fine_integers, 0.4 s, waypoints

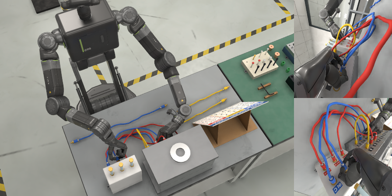R 659 -115 130, 69 -33 -64, -5 87 -50, 3, tips 18 34 106, 19 59 107, 7 45 63, -10 43 56, -22 42 51. L 656 149 62, 67 -46 -59, 7 82 -57, 4, tips 19 -33 107, 18 -58 109, 7 -45 63, -10 -43 56, -22 -42 51. Base. Camera 1213 -184 1745, -45 19 -87, 41 91 -1
65909,-11490,12983,-2999,23273,-5980,309,1806,3397,10557,1854,5882,10715,652,4530,6267,-1044,4315,5569,-2189,4158,5084,65591,14874,6186,-2021,22983,-7549,384,1869,-3264,10701,1814,-5832,10880,662,-4465,6293,-1009,-4300,5558,-2181,-4196,5056,0,0,0

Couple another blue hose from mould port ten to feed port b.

66672,-11482,13055,-2990,23287,-5982,0,2007,5297,9557,2251,3929,9412,655,4453,6318,-1068,4348,5548,-2144,4154,5080,66425,14967,6313,-2060,23003,-7564,0,2070,-5517,9299,2264,-3782,9430,660,-4463,6302,-1062,-4260,5595,-2139,-4195,5057,-7,-3,-1
